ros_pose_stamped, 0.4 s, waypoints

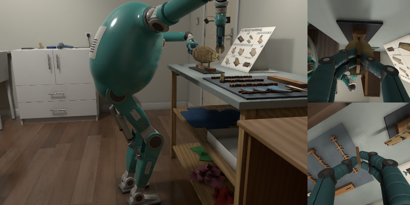R 365 -317 976, 6 5 -100, 62 78 8, 0, tips 0 -9 145, 12 8 146, -12 9 146. L 518 166 905, -21 -86 -46, 97 -24 1, 0, tips 0 9 145, 12 -9 146, -12 -9 146. Base. Camera -480 -1473 1017, 37 90 -24, 92 -38 -1
right_pose: {position: {x: 0.3649, y: -0.3168, z: 0.9764}, orientation: {x: 0.327, y: 0.944, z: 0.034, w: 0.021}}
right_gripper: {position: 0.0001}
right_thumb: {thumb_x: 0.0000, thumb_y: -0.0090, thumb_z: 0.1448}
right_index: {index_x: 0.0115, index_y: 0.0077, index_z: 0.1463}
right_middle: {middle_x: -0.0115, middle_y: 0.0087, middle_z: 0.1461}
left_pose: {position: {x: 0.5181, y: 0.1663, z: 0.9050}, orientation: {x: 0.675, y: 0.526, z: -0.405, w: 0.322}}
left_gripper: {position: 0.0000}
left_thumb: {thumb_x: 0.0000, thumb_y: 0.0085, thumb_z: 0.1453}
left_index: {index_x: 0.0115, index_y: -0.0085, index_z: 0.1456}
left_middle: {middle_x: -0.0115, middle_y: -0.0086, middle_z: 0.1459}
base: {forward: 0.0000, left: 0.0000, turn_left: 0.000}

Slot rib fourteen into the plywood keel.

right_pose: {position: {x: 0.4238, y: -0.1883, z: 0.9870}, orientation: {x: 0.122, y: 0.992, z: 0.037, w: 0.015}}
right_gripper: {position: 0.0000}
right_thumb: {thumb_x: 0.0000, thumb_y: 0.0111, thumb_z: 0.1338}
right_index: {index_x: 0.0115, index_y: -0.0083, index_z: 0.1381}
right_middle: {middle_x: -0.0115, middle_y: -0.0062, middle_z: 0.1387}
left_pose: {position: {x: 0.5182, y: 0.1665, z: 0.9052}, orientation: {x: 0.675, y: 0.525, z: -0.405, w: 0.322}}
left_thumb: {thumb_x: 0.0000, thumb_y: -0.0097, thumb_z: 0.1362}
left_index: {index_x: 0.0115, index_y: 0.0082, index_z: 0.1369}
left_middle: {middle_x: -0.0115, middle_y: 0.0088, middle_z: 0.1373}
base: {forward: 0.0000, left: 0.0002, turn_left: 0.000}
